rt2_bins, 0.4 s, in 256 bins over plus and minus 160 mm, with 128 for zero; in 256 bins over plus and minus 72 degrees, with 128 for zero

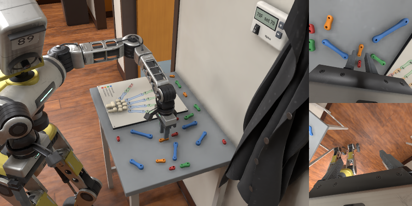R 265 -305 295, 0 0 -100, 0 -100 0, 110. L 485 191 45, 0 -1 -100, -61 80 0, 26. Base. Camera 644 -665 910, -18 76 -63, 97 24 1

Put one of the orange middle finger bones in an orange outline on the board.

0 128 128 128 128 128 128 0 128 128 126 128 128 128 194 128 128 128
